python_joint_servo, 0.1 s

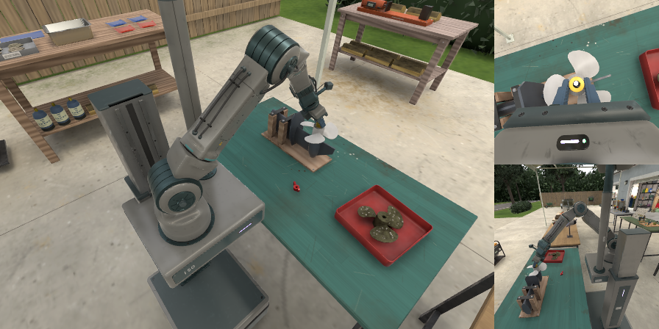R joints -78 42 27 96 -68 30 -105, 26 656 972, 14 52 -84, 97 -25 0, 28. Torso joints 558. Base. Camera 495 -120 1590, -55 45 -71, 64 76 -1
arm.servo_j([-1.356, 0.733, 0.476, 1.669, -1.192, 0.523, -1.830])
arm.gripper.move(0.028)
torso.move(0.558)
base.move(0.000, 0.000, 0.000)

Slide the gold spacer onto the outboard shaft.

arm.servo_j([-1.358, 0.737, 0.473, 1.669, -1.196, 0.521, -1.825])
arm.gripper.move(0.068)
